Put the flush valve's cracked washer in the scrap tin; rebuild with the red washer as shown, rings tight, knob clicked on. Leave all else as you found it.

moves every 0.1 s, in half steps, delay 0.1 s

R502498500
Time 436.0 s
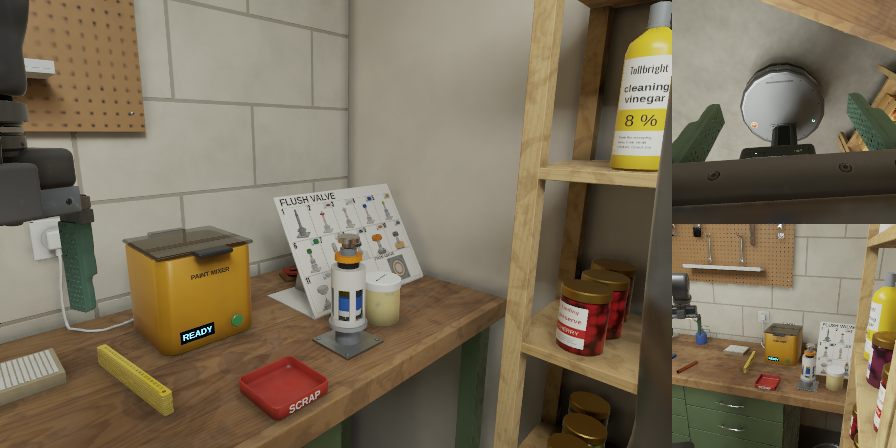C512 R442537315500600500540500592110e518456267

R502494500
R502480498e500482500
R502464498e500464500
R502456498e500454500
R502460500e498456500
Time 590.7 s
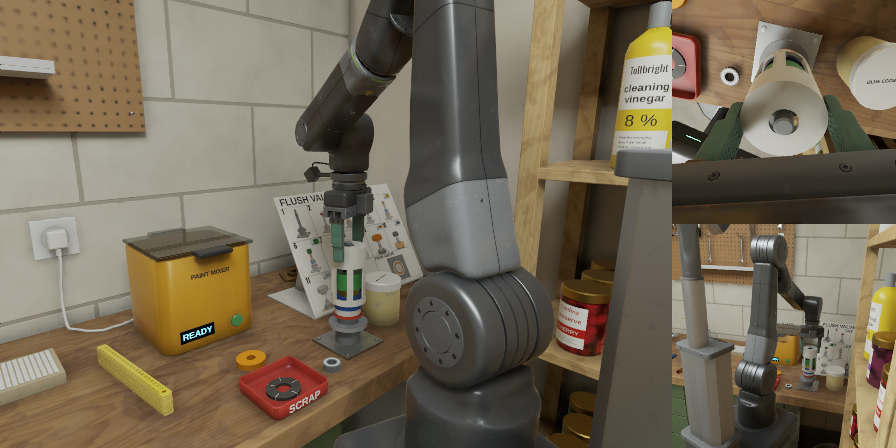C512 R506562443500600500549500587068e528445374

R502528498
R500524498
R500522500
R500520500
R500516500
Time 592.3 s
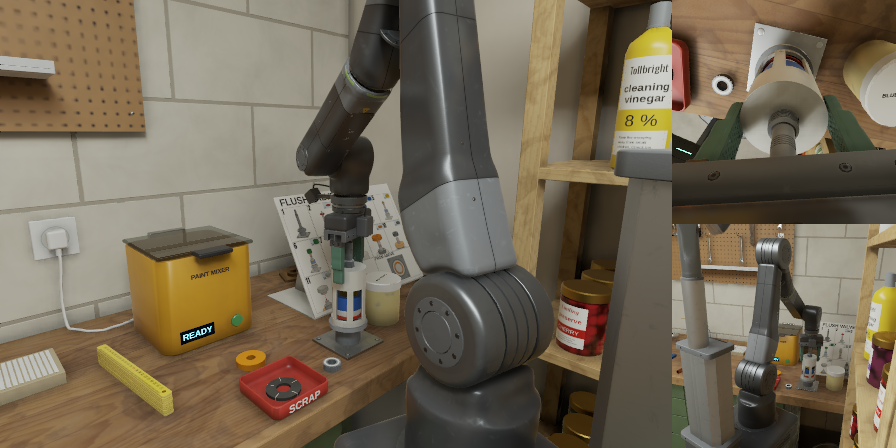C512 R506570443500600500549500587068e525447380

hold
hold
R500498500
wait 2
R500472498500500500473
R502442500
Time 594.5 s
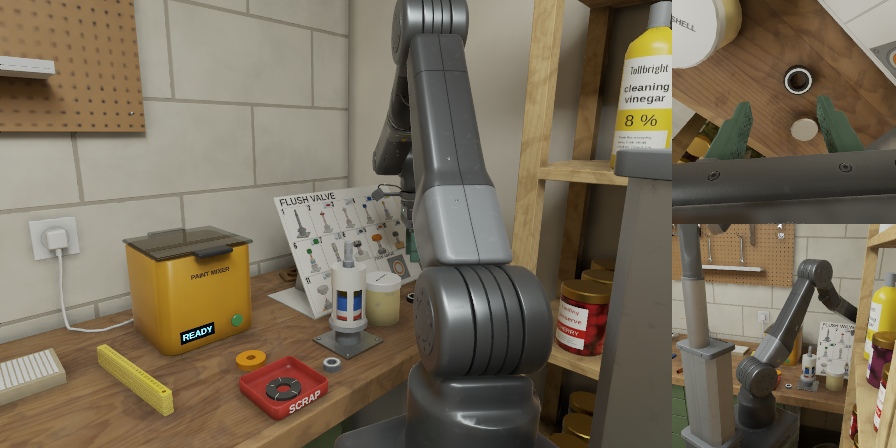C512 R548582494500600499498501600057e536468424

R507572509
R500538500
hold
R500500498
hold
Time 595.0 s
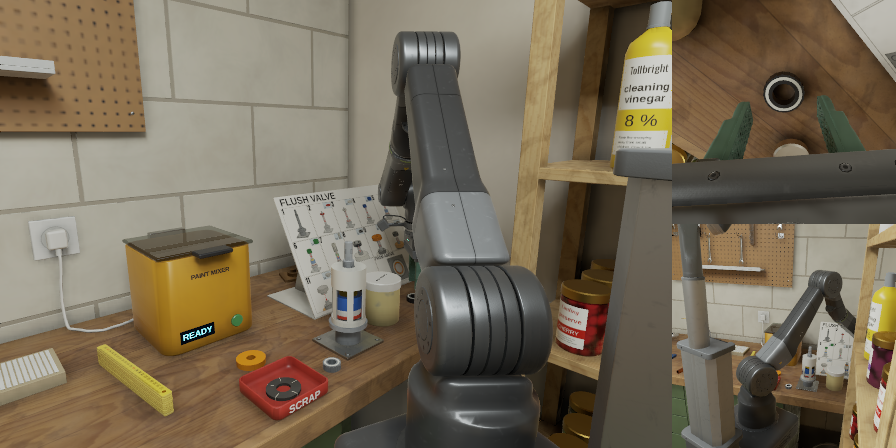C512 R550595497500600500496500600057e537473430

R500502498
R498522498
R498544498
R498548498
R500536498
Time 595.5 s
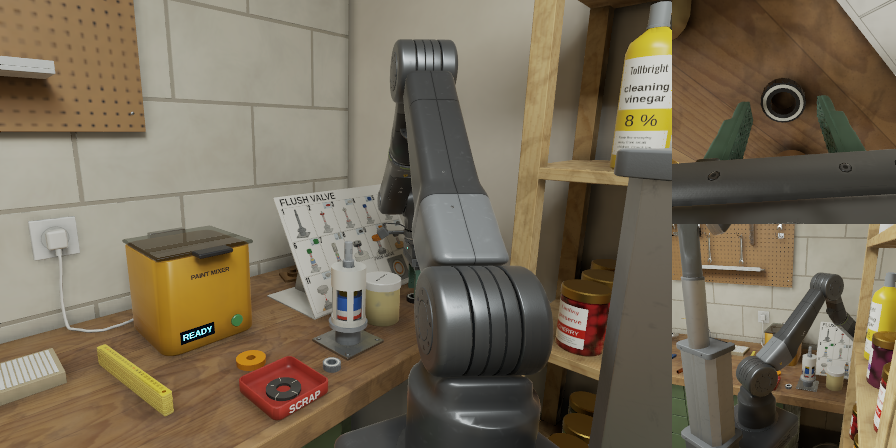C512 R550602497500600500496500600057e536477434

R499518496
hold
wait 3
R499498496
R499496496
hold
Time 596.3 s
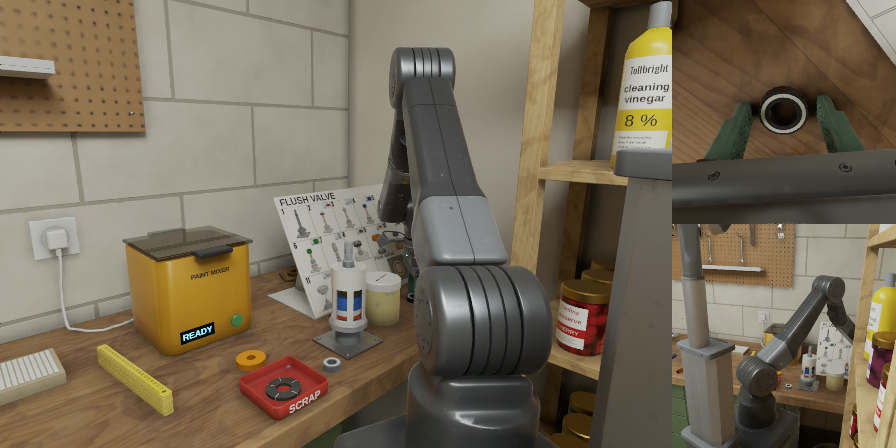C512 R550605497500600500496500600057e536478435

hold
hold
R497498496500500500475
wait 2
R500498498
hold
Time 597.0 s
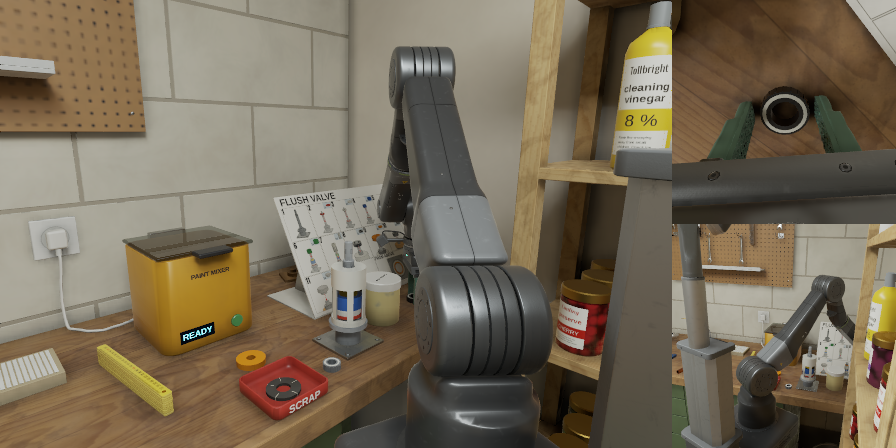C512 R550604496500600500496500600042e536478435

hold
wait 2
R500484498
R497464496500498500500
R492430489502492500500
R483406480500482500500
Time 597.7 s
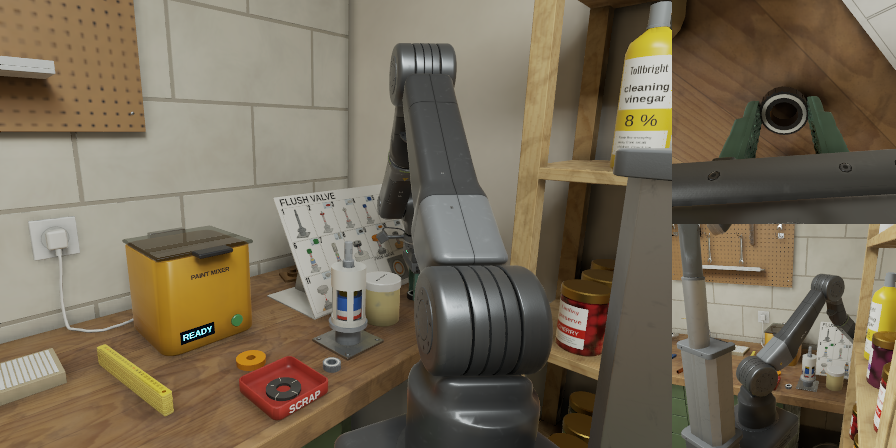C512 R550601497500600500495500600040e536476433

R471392464500466500500
R459394451500452500500
R451400438500442500500
R444410429498434500500
R437418422498426500500
